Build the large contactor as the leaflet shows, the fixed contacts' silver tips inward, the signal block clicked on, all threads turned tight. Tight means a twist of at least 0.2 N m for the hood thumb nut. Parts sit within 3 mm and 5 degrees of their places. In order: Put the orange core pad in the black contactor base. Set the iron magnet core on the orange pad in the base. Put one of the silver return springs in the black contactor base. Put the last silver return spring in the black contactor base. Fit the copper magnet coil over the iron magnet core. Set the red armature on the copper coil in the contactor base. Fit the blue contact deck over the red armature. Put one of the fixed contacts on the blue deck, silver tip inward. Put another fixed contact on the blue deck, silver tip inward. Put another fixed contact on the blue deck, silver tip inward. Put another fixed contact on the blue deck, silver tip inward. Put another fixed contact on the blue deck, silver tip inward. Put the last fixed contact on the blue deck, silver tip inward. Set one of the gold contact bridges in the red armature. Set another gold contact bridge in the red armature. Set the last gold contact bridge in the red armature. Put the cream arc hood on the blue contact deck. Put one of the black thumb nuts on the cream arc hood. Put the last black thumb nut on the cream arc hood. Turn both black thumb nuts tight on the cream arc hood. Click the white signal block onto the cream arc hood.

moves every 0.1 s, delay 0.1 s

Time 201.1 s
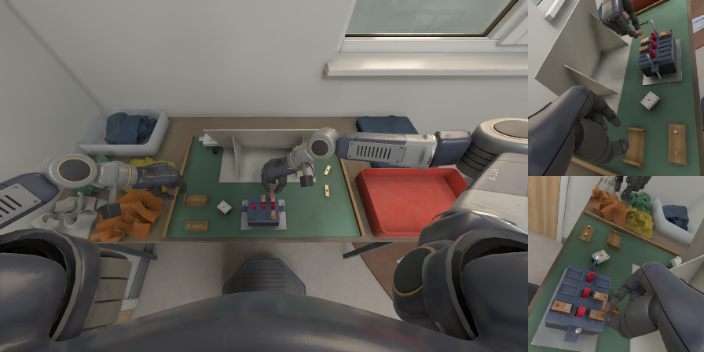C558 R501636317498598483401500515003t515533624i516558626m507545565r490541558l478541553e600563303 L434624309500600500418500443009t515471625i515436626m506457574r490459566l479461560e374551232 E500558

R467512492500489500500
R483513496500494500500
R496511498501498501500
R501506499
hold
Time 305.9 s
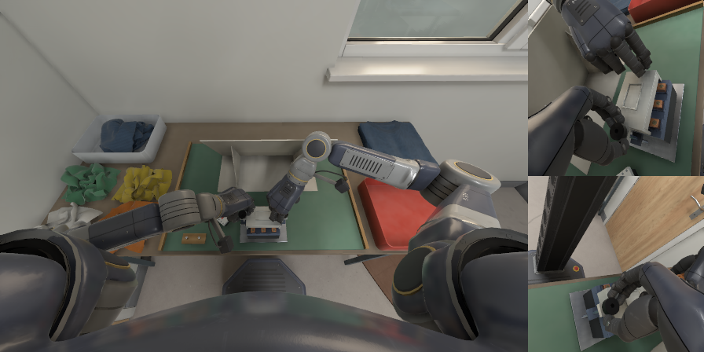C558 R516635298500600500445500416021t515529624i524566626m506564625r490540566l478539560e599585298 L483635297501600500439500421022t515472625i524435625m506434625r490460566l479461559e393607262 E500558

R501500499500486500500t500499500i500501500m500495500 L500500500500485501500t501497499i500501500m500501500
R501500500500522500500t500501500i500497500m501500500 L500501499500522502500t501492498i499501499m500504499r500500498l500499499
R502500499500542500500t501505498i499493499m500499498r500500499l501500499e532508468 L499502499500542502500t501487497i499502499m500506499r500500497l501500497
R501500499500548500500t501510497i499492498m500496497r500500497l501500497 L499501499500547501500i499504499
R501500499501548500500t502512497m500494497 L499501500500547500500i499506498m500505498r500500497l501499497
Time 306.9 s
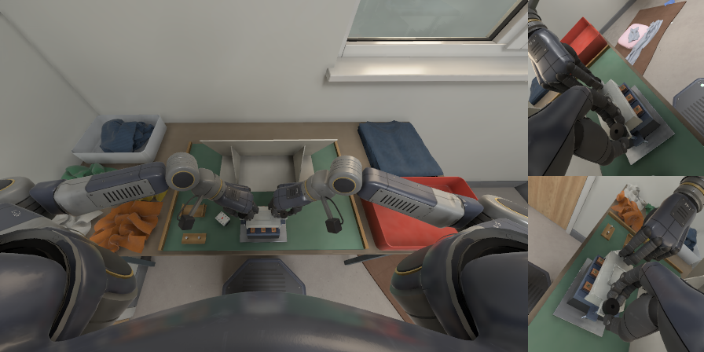C558 R516635298500600500402500522019t514529624i524564625m506562625r490540561l479540555e615591271 L483636297499600501404499528018t516470624i524437625m506435625r490460559l479460554e386578284 E500558

R499500499500548500500t502511497l500500498 L501499501499550499500
R499500499500549500500t502508498i500497499r500500499 L501499500499550499500t499493498i499503499m500503499
R499499500501549500500t501503500i500499500m500499500r500500501l500500501 L501499500500549500500t500498500i500501500m500501500r500500501l500500501e538495539
R498499500501539500500t501499500i500502500m500501500 L501499500500538500500t500501500i500499500m500499500
R498500499500504499500t501499500i500504500m500503500r500500501 L501499500499504500500t500502500i500497500m500497500r500501501
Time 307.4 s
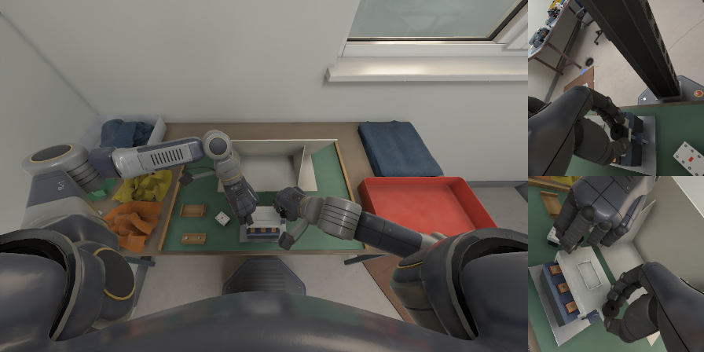C558 R516635298499600501454499589021t511526625i524563625m506561625r490540559l478540554e600615261 L482636297499600501459499591020t517471624i524436625m507435625r490460559l479460553e402577302 E500558

R499501498499469498500t502499499i500505500m500505500 L501500499500471500500t499503500i500496500m500496500e478503480
R500502498500454498500t502499499i500504500m500505500e539452512 L500500499500455500500
R501501498500451500500 L499499499500452499500m500499500
R501500499499451500500t500499500e522449528 L500499499500452499500t499502500i500498500r500500502l500500502e470499462
R500499501499452500500m500502500r500500502l501500502 L500499499500452500500m500499500l500501504
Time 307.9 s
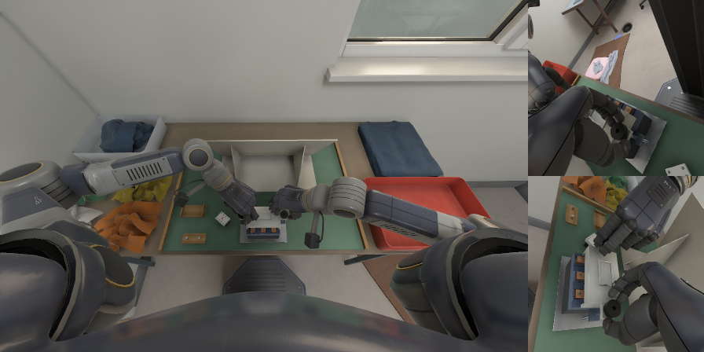C558 R516636298501600500405501531029t514524624i524569625m506567625r490540560l478540554e615592271 L483636297500600500407500537027t516474624i524432625m507431625r490460559l478460554e388578286 E500558

R500499501500454501500t501500500r500501503l500500502 L500500499500454500500r500499504
R500499500500456501500t501501500r500500504 L500500498500456500500t499501500r500499504l501501504
R500499499500457501500m501500500r500500505l500499504 L500500498500457500500t499499500i499502500m500501500r500500505e496523475
R500499499500456500500t501504501i500496501m501496501 L501499499501457500500t499495500i500505500m500505500
R500500499500455500500 L500499500501455501500i500505500
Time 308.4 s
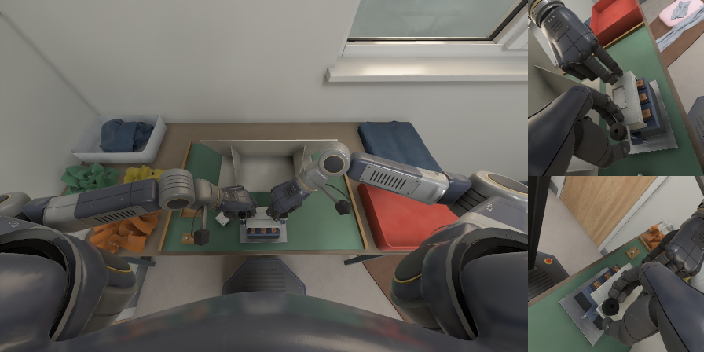C558 R516635298500600501414501449028t515525624i524568625m507568625r490540566l479539559e608583289 L483636297500600500410500455026t515474624i524433625m507432625r491460566l479461559e383587270 E500558

R499500499499455500500t500504500i500495500m500496500 L500500501500454501500t500496500i500505500m500505500
R500500499500455500500t500506500i500499500m500494500e464493535 L500500501501454500500t500496500i500505500m499500500e541561489
R501500500500466500500m500494500 L499499500501465500500t501501500i500506500m500499500
R501500500500501500500t500505500m499500500 L499500499500500501500t502496499i499501499m500502499
R501500499501532500500t500503499i499494499m500499499r500500499e525505477 L500502499500532502500t502491498i499503499m500505499r499499498l500499499
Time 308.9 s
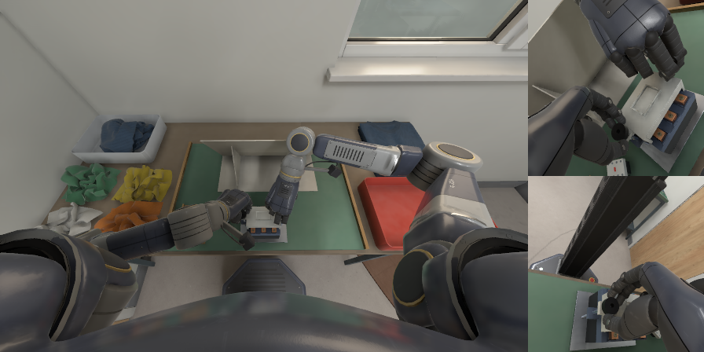C558 R516635298500600500455500411020t515530625i524567626m507563626r490540566l479539560e597581301 L483635297501600500448500414021t515472625i525437626m506434625r491460566l479461559e395609265 E500558

R502500499501544500500t501506498i499492498m500496498r500500497l500501498 L500502499500544502500t501488497i498504498m500506498r500500497l500500497
R501500499500546500500t502510496i499490497m500494497l501500497e532505464 L500501499500547501500t500488497i499506498l501500497
R500500499500545500500t503510497i499492498r500500497l501501497 L499500499499545500500t499489497r500500497l501500497e482437527
R501500499500543500500t503512497i499491498m499494498r500500497l501501497 L499500500499542499500t499490497r500500497l501499497
R501499498500542501500t504512497m500496499r500500497 L500500500500541499500e504464528
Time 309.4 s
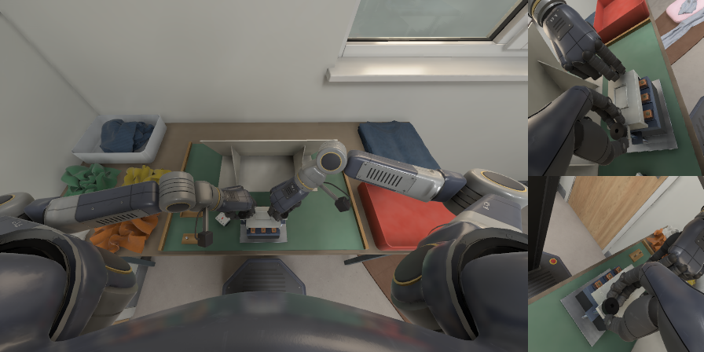C558 R516636298501600500403501474017t513531624i525564626m506561624r490540563l479540556e612583282 L483636297499600499402499480018t515470624i524437625m506436625r490460562l479461555e382577277 E500558

R500500498501542500500t503508498i498493498m500498500r500500497l500500498 L500499500500543499500r500500497l500500498
R499500498500544500500t504509498i498493498m500497499r500500497l500500498e506518473 L500499500500545499500l500500498
R499500497500545500500t504511497i498493498l500500498 L500499500500546499500
R499500497500546500500t505513497i499493498r500501497l500501498 L501499500500547500500r499499498l500499498
R498500498501547500500t504510498i499495499 L501500500500547500500t500493498i499504499m500504499
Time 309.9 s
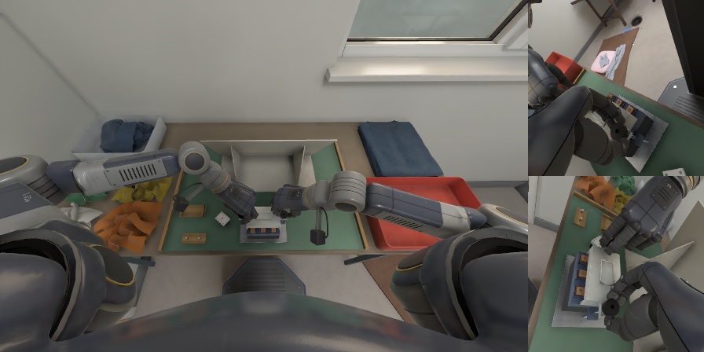C558 R516636298501600500416501555017t513529624i524563626m506560625r491541558l479540553e613596268 L483636297499600500421500561018t515470624i524437625m506436625r490460559l479460552e392575293 E500558

R498499499501548500500t501503500i500498500m500499500r500500501l500500501 L500499499500547500500t500497500i500501500m500501500r501500500l500500501e537499536
R498499499500544501500t501500500i500501500m500501500 L500499499500543500500t499500500i500499500m500499500r501501501
R498500498500527500500t501499500i500503500m500503500 L500500500500526500500t499501500i500497500m500497500
R498500498t502498499i500505500m500504500 L500500499500509500500t499502500i500496500m500496500
R498500498500501499500t502498499i500506500m500505500 Lt499503499m500496500
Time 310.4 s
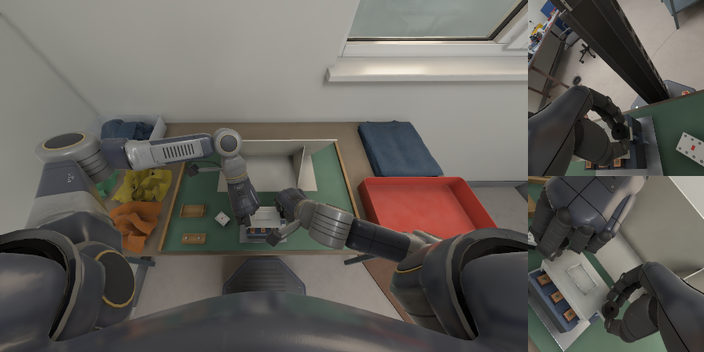C558 R516635298499600500462500593024t511525625i524565626m506562625r491540559l479540554e597616264 L483636297500600499468501595023t516473625i524434625m506434625r491460559l479460553e405575305 E500558

Rt503498499m500507500r500500502l500499502 Li500498500
Rt504499500r500500504l501498503 Li500498500r500500501
R501501499500497499500t503499500 L500500500501497500500t500501500i500498500r499500503l500500502e497497499
R501501499500480499500t501501501m500501501r499500504l501499502 L499500500501481500500r499500503l500500503e484499488
R500501499500463500500t500501500l500500502 L499500499500463500500m500499501l500500503
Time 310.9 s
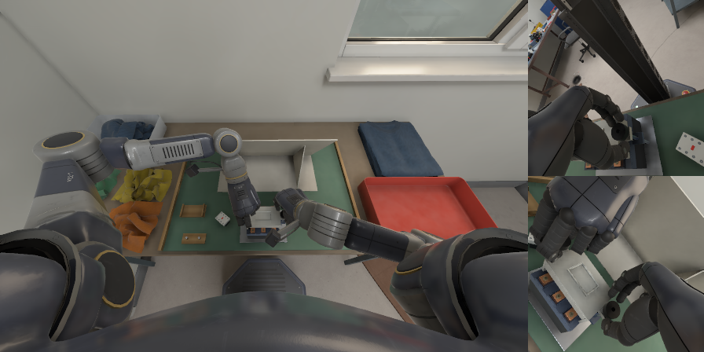C558 R515635298500600500450500587031t515523624i524569626m506569625r491540564l479538557e601612265 L483636297500600500457500590029t515476624i524431625m506432625r490461561l479460555e402574303 E500558

R500500498500455500500e541449507 L499500499500455500500r500500502l500500503e465502467
R500500498499453500500r500500501 L499499499501453500500r500500502
R500499499499453501500r500500501l500501501 L500499499501453500500r500500502l500500502e469495465
R500498501500454501500e510452528 L500499499500454499500r500500502
R500498502500455501500 L500500499500456499500e481503469
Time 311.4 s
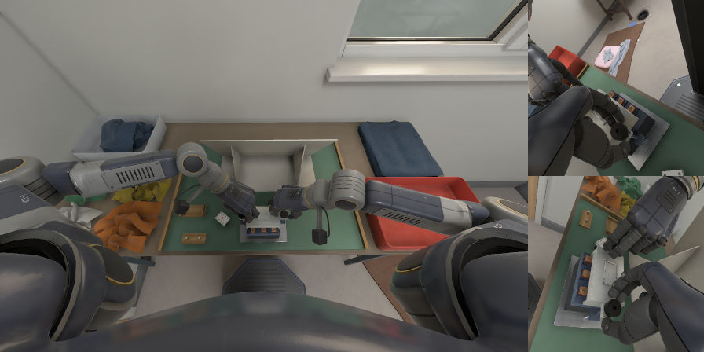C558 R516636298501600500402501518030t515524624i524569626m506569626r490540566l479539559e616584276 L483636297499600500403499524030t515476624i524431625m506431626r490461564l478460558e385573285 E500558

R500499500500456501500 L500500498500457500500r500499502l500501501e488518470
R499499500500457501500 L500499498500457500500
R499499499500457501500t500504500i500494500m500494500 L500499499500457500500t500496501i500505500m500506500e502541472
R500499498500456500500 L501500500500456500500l501500500
R500500498500455500500t500504500i500494500m500494500 L501500501501454500500t500496500i500506500m500506499
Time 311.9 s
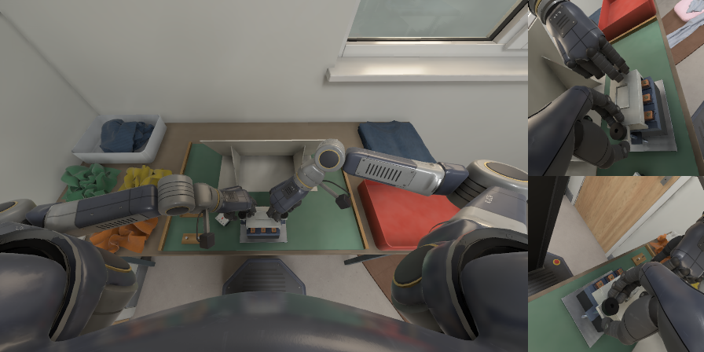C558 R516635298500600501421501439024t515526624i524566626m506565626r490540566l479539559e607579293 L483636297500600499416500445024t515473625i524434626m507434626r490460566l478461559e384592269 E500558

R500500499499454500500t500504500i500499499m500494499 L500499501501454501500t500494500i500506500m500501499
R500500500500458500500t500504500m500494499e467494530 L499499501501458501500i500506500
R501500500500490500500t500501500i499497499m500499499 L499500500501489501500t500498499i499501499m500502499
R502500499500526499500t500504499i499493499m500498499r500500499l500500499 L499501499500525501500t502493498i499502499m500504499r500500498l500500499
R502500499501543500500t500508497i499490498m500497498r500500497l501500497e534504469 L500502499500542502500t502489497i498505498m500506499r500500497l500500497
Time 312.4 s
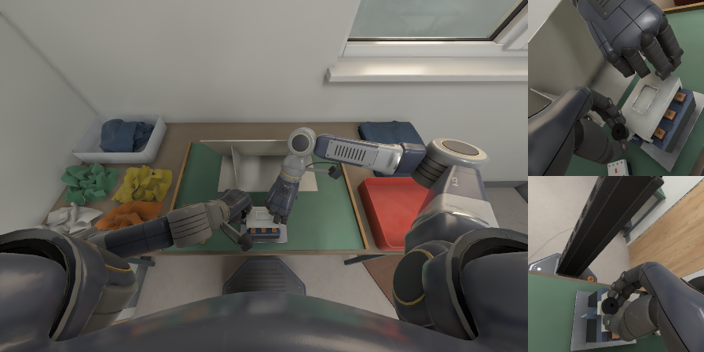C558 R516635298500600500446500416020t515529624i524565626m506562625r490540566l478539559e599579300 L483636297500600500439500420020t516471625i524437626m507436625r490460566l479461559e391604266 E500558

R501500500501546500500t501510497m500495498 L500501499500546501500t501488497i499507498
R501500500500546500500t502511497m500494498r500500497e531500465 L500501499499546500500t500489497m500505498r500500497
R501499499500544501500t503510498i498492498r500500497l501500498 L499501499499543500500r500500497l501499498e491441529
R501499499501542501500t503508498i498493498m500496498l500500498 L499500500500541500500l501499498e502460527
R500500499501542500500i498494499m500497499r500500497l500500498 L500500500500541500500r500500497l501499498
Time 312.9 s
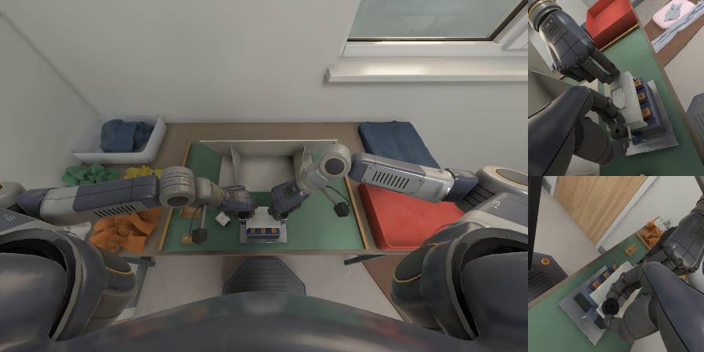C558 R516636298500600500401500484017t514529624i524564625m506560625r490540561l479539555e614579282 L483636297499600500400499491018t515470624i524437626m507436625r490460561l479460555e382574279 E500558

R500500498500542500500t503509498i499493499r500500497l500500498e510511476 L500500500500542499500l500500498
R500500498500542500500t503511497i499492498m500496499l500501498 L500500500500543499500r500500497l500500498
R499500498500544500500i499493498r500501497l500501498e493546473 L500500500500545500500
R499500498501546500500 L500499500500547500500r500499498l500499498
R499500498501547500500t502506499i499497499m500498499r500500499 L500500499500547500500t500495499i499503499m500503499l500500499
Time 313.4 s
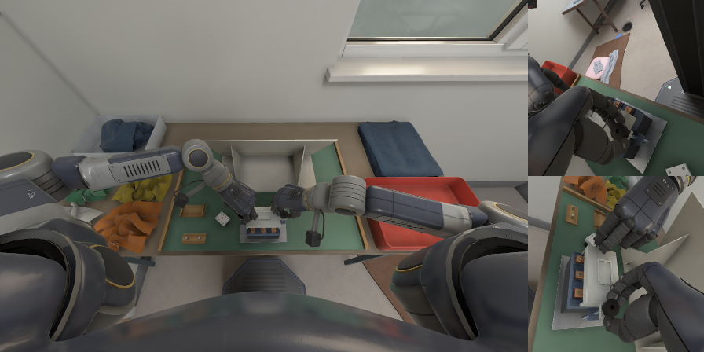C558 R516636298501600500421501562018t514528624i524562626m506560625r490541557l478540552e613596269 L483636297500600501427500568018t516470624i524437625m507437625r491460558l479460552e394574295 E500558

R498499499501547500500t500501500i500501500m500501500r500499501l500499501 L500500499500546500500t499500500i500501500m500501500r500500501l500500501e538497535
Rt500499500i500502500m500502500 Lt500501500i500498500m500498500
R498500498500489500500t501499499i500504500m500504500 L499500500500488500500t500502500i500497500m500496500
R498501498500462499500t502498499i500505500m500505500r500500501 L499500499500462500500t500503500i500496500m500495500
R499501498500453499500t502497500i500507500m500507500r500500502l501500502 L499500499500453500500t500503500i500496500m500496500e466500466
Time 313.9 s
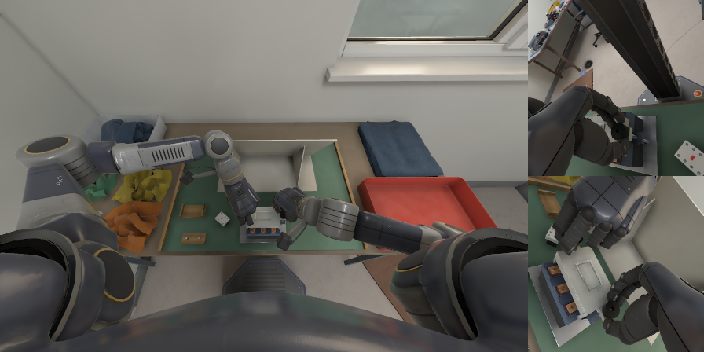C558 R515636298501600500431500572025t514525624i524566625m506563625r490540559l478539553e609602268 L483636297500600500436500577024t516473625i524434626m507433625r491460559l479460553e396575298 E500558

R500500498499452500500t502497500i500504500m500506500l501499502 L500499499500453500500i500496500m500498500r500500501l500500501
R501499499499455501500t501499500r500501504l501500505e514440527 L500499500501455500500r500500503l500500502
R500498501500457501500t500501500r500500504l500500504e502457527 L500500499501457500500r500500504
R500498501500458501500r500501503 L499500498500458500500r500500504e484500474
R499498500500459501500r500500502l500500502 L500499498500459499500m500499501r499500504l500500502e488521470
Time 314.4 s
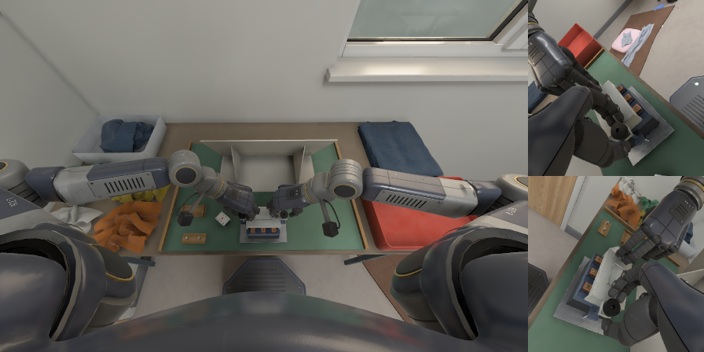C558 R516636298501600500400501495031t515523624i524570625m506569625r490540564l479539558e615574282 L483636297499600500400499502029t516475625i524430626m507431625r491460563l478460555e383572281 E500558

R499499499500459501500i500499500r500500502 L501499498500460499500t499498500i500501500m500500501l500501504
R499499498499458500500t500504500i500495500m500496500 L500500499500458500500t499494500i500506500m500504501e504547473
R500500499499456500500 L500500500500456501500m500506500r500500501
R500500499500454500500i500495500m500496500 L500499501501454501500t500494500i500506500m500506500
R500500499500454500500t500503500m500496500e464497533 L500499501501454500500t501500500i500506500m500501499
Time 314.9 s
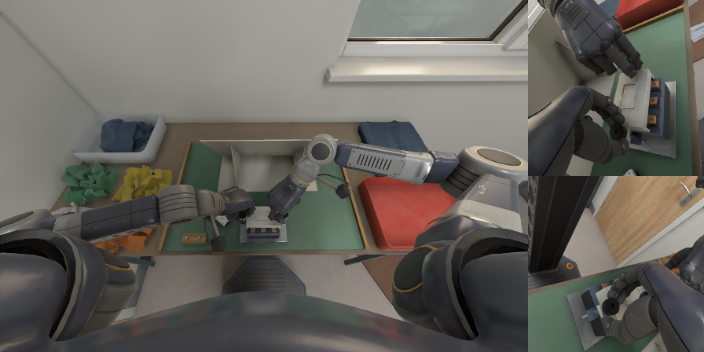C558 R516635298500600500436500423024t515527624i524566626m506565625r490540566l479539559e602576298 L483636297500600500430500429021t514471625i524436626m507435626r490460566l478461559e388599267 E500558

R500500500500464500500t500503501i499499500m500496501 L500499500501462500500t501496499i499502500m499503499
R500500500500497500500m500496500 L500500500500496501500t502491497i499502499m499504498r500500499l501500499
R501500499501530500500t500504500m500499500e525504479 L500502499500530502500t502486496i499504498m499506498r500500497l501500497
R502500499501544500500t500501499i500497499m500499499 L499502499500544502500t501488496i499504498m500504498
R502500499500546500500t501506498i500495499m500497499e535499466 L500501499500546501500t499488497m500504499r500500497
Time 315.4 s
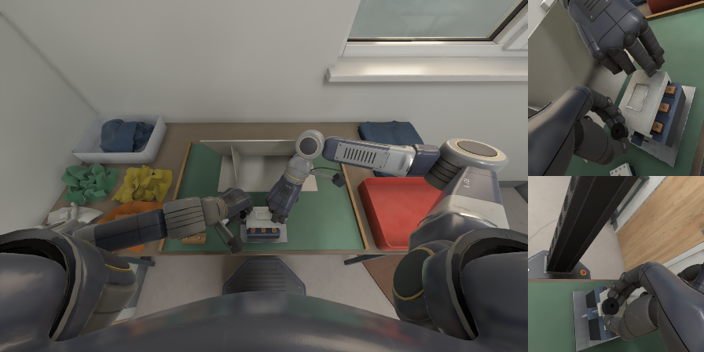C558 R516636298500600500429501430020t514529625i524566626m506563626r490540566l479539559e604577296 L483636297499600500424499435018t516470624i524436625m506437625r490460564l479461557e386595269 E500558

R501500499500544501500t503510497i499493498m500494498r500501498l500501498 L500500499500545500500i499506498r500500497l501499498e482436525
R500499500500541501500t503513497m500493498r500500497l501500497 L500500500499542499500l501499498
R500499499500540500500t503510498i499495499m500495498l501500497 L500500501499540499500m500506498r500500497l500499498e502460527
R500500498500540500500t502509498r500500497l501501498e514509474 L500500501500540499500
R500500497500541500500t502510498r500500497l501500498e509526471 L500500500500541499500r500499497l500500498
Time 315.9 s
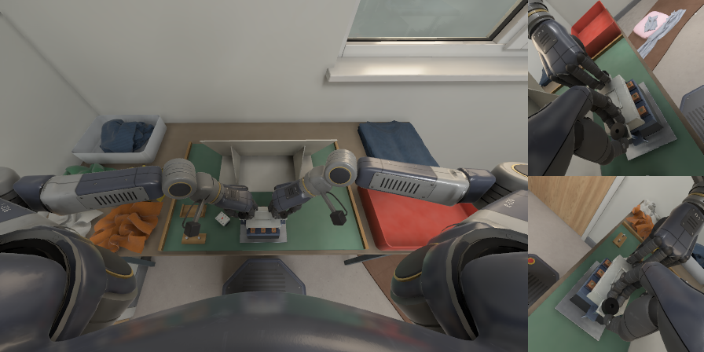C558 R516636298500600500400500502018t514530624i524564626m507560625r491540562l479539556e616576281 L483636297499600500400499509018t515470624i524437625m506437625r490460560l479460554e384570283 E500558

R499500497500542500500t503512497i499495499l500500498e501538473 L500500500500543500500
R499500497500544500500t504513496i499494498m499496498r500500497l500500498 L500500500500545500500t499489497r500499498l500499498
R498500498500546500500t505512497i499495499 L500500500500547500500i499505499m500505499
R498499499500547500500t503506499i500498500m500498500r500500499 L500500499500547500500t499495499i500502500m500502500e536503535
R498499499500547500500t501500500i500501500m501501500r500500502l500500501 L500500499500546500500t500501500i500499500m500499500r500500501l500501501
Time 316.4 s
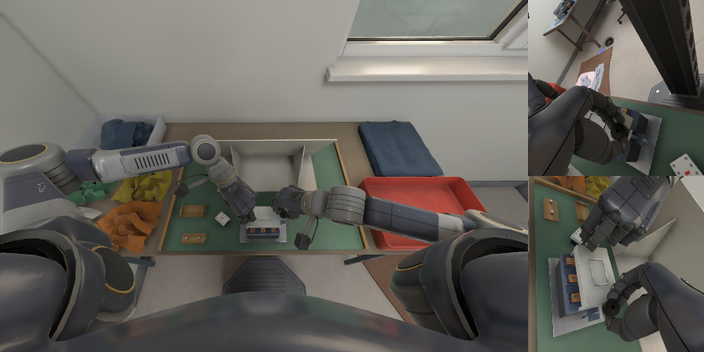C558 R516636298500600500435500576018t512529624i524563626m506560624r491540559l479540554e609602268 L482636297500600501441499581018t515470624i524437625m506437625r490459557l478459552e398573299 E500558

R498499499501523500500t500499500i500503500m501503500r500500502 L500500499499522500500t500501500i500498500m500498500l500501501
R498500498500485499500t501499500i500504500m500504500 L500500499500485500500t500502500i500497500m500497500e489500491
R499502498500461498500t502498499i500505500m500505500e533455508 L499500499500461500500t499503500i500496500m500496500
R500501498500454499500t502497500i500504500m500506501r500500502l500500501 L499500499500455500500
R500500498499454500500t503498500l500500502 L500499499500455500500t500503500r500500501l501500501e470495468
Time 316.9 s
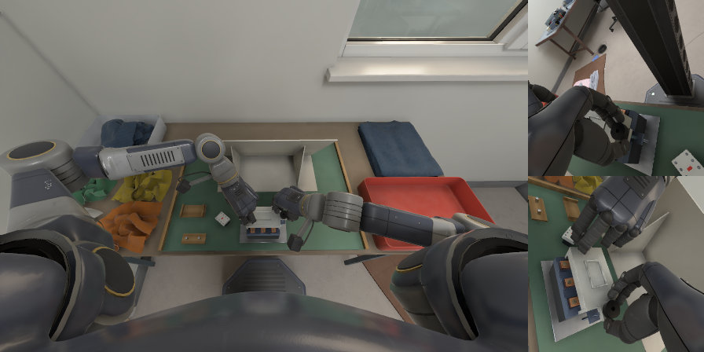C558 R516636298500600500418500557028t512524624i524568625m507566625r491540561l479540555e614593271 L483636297500600500422500563027t515474625i524432625m506433625r490459558l478460553e393573294 E500558

R500499500499456500500t502500500m500503500l500500503e511443527 L500499499500457500500i500499500m500498500r500502503l500500503
R501500501500459500500m500502500r499500502l500500502 L499500500500459500500r500502503
R500500501500460500500l500500502 L500500499500460500500r500502503l500500503e483501475
R500499500500460501500r500500502 L500499498500460500500r500500502e488518473
R499499499500460501500r500500502 L500499498501461500500r500500502l500500502
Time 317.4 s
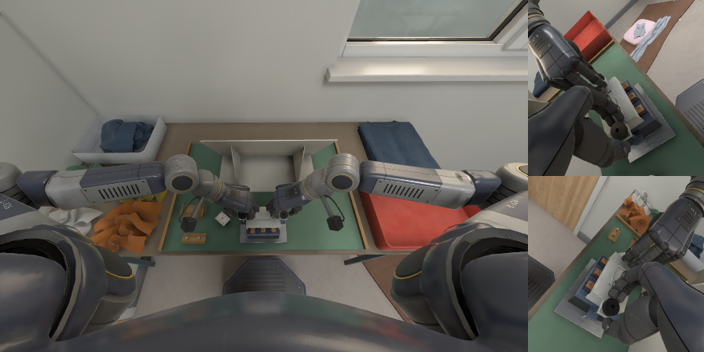C558 R516636298501600500402501482030t514524624i524569626m507569625r490540564l478540558e614572285 L483636297499600500401499489030t515476625i524431625m506431625r490461562l478460556e382573279 E500558

R499499499500459500500t501505500i500494500m500495500r500500502l501499501 L500500499501460500500t500494500i500505500m501505500r500499504l501501503e501544473
R500500499499457500500 L501500500500457500500
R500500499499455500500i500494500m500495500 L500499501501454500500t500494500i500505500m500505500
R500500499500455500500t500504500i500499500m500495500 L500499501501454501500t499495500i500505500m500501500
R501499499500459500500t500501500m500495500e466497528 L500499501501458501500t500497499i499501499m500502499
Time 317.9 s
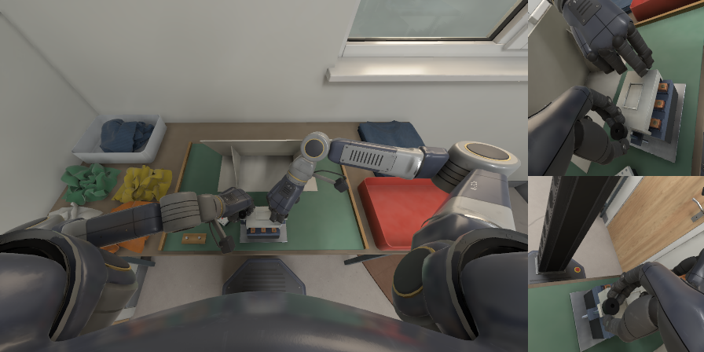C558 R516636298500600500447500415021t515528624i524566626m507564625r490540566l479539559e599576301 L483636297500600500440500420021t515472625i524436626m506435626r490460566l479461559e391603267 E500558

R501500499500489500500t500499500m500495500 L500500500500489501500t501493498i499503499m500503499r500499498l500500499
R501500500501525500500t500503499i499494499m500499499e521499484 L500501499500525501500t503488496i499504498m500505498r500500497l500500497
R502500499501543500500t500508498i499493498m499497498r500501498l500501498 L500502499500542501500t502487496
R502500499500547500500t501512497i499492498m499496497r500500497l500500497e535500466 L500501498500546501500i499506499m500504499r500500497
R501500500500546500500l501500497 L500501499500545500500r500500497l501499498
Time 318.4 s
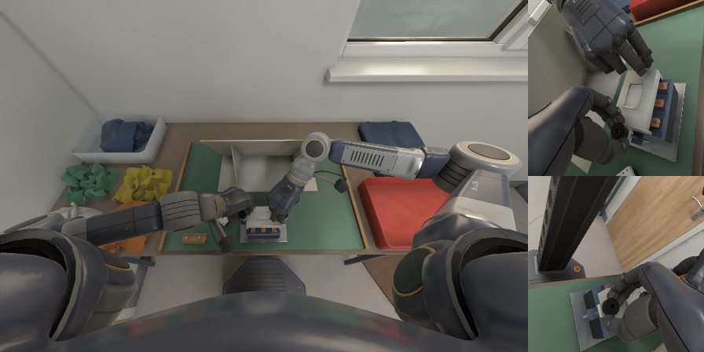C558 R516636298501600500420500440019t513529624i524564626m506562625r490540564l479540558e607575294 L483636297499600500416499446018t516469624i524436625m506436625r491460563l479461557e384588271 E500558

R501500500501542500500t503510498r500500497l501500498 L500501499500541500500m500506498l501499498e493440529
R500499499501539501500r500500497l501501498 L500500500500538500500r500500497l501499498e504457528
R500500498500539501500m500497499l500500498e516507473 L500500500499539500500i499506498r500500497l500500498
R500500498500540500500t503511497r500500497l500500498e511521472 L500500500500540500500e512507519
R500500498500540500500t503512497i499493498l500500498 L500500500500540500500t500489497m500505498r499499497l500500498
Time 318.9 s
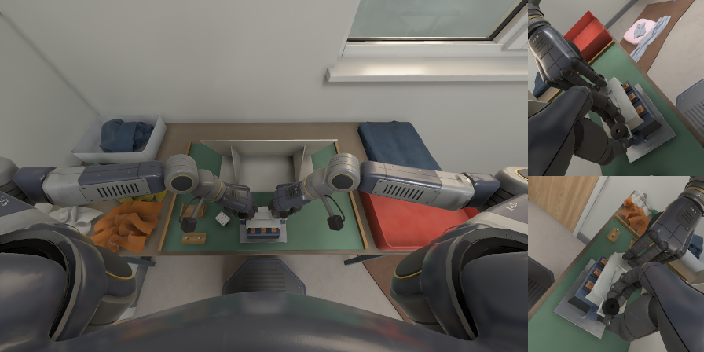C558 R516636298501600500401501513018t514529624i524564626m506561624r490540560l479540554e616577279 L483636297499600501402499519018t516470624i524437625m507437625r491460559l479460554e385571285 E500558

R499500498500541500500r500501497l500501498e497542475 L500500499499542499500
R498500498500544500500l500501498 L500500499500545500500
R498500499501546500500t503508498i499495499m500498500 L500500499500546500500t499493498i499503499m500502499
R498499499501546500500t502503500i500499500m500499500r500499501l500500501 L500500499500546500500t500498500i500501500m500501500r500500501
R498499499500542500500t501500500i500502500m500501500 L499500499500541500500t500501500i500499500m500499500l500500501e535496530
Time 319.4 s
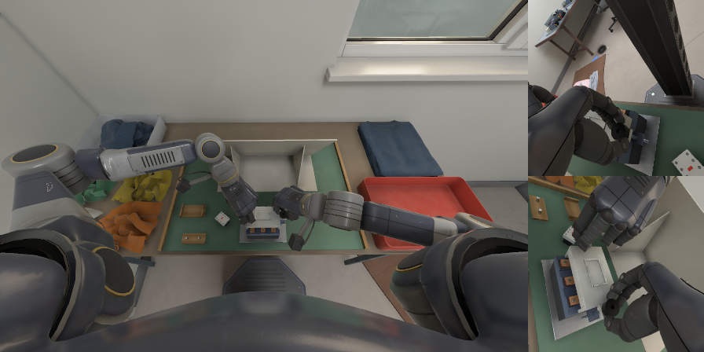C558 R516636298500600500442500582019t512527624i524562626m506560625r490540558l479541552e606605268 L483636297500600500449500586019t516471624i524437625m507437625r490460557l479459552e400575301 E500558

R498500499500525500500t501499500i500504500m500503500 L499500499500524500500t500502500i500497500m500497500
R499500498500508499500t501499499i500505500m500504500l500499500 Lt500503500i500496500m500496500
Rt502498499i500506500m500506500r500500501l500499500 Li500496500m500496500
R499501498500500499500t503499499m500505500r500500503l501499502
R500501499t503499500m500504500l501499503 Lt499501500r500500502l500500502
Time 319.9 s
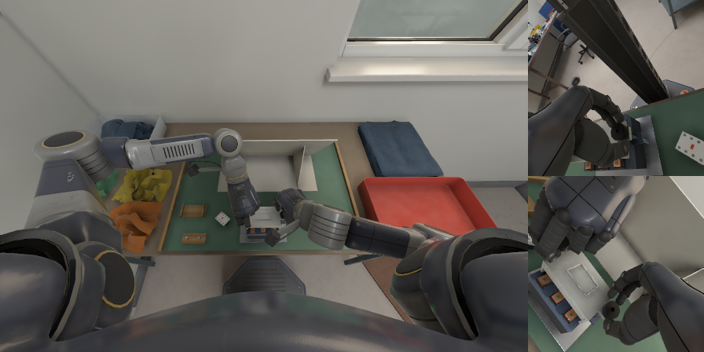C558 R516636298500600500462500593029t514524624i524569625m506567625r490540560l478539554e599613268 L483636297500600500468500595027t517474625i524432625m507432625r490460558l478459553e406574305 E500558

R500501499500495500500i499500500r500500503l501498503 L500500499500496500500t499501500l500500503
R500500499500478499500r500500502l500500504 L500500499500479500500m500499501r500499505l500500503
R500500499500462499500r500500502 L500499499501463500500t499501500r500500504l500500503e470504474
R500500498499456500500t500501500m500501501r500500502 L500499499501456500500r500500504e467500469
R501500498499454500500l500500501 L500499499500454500500
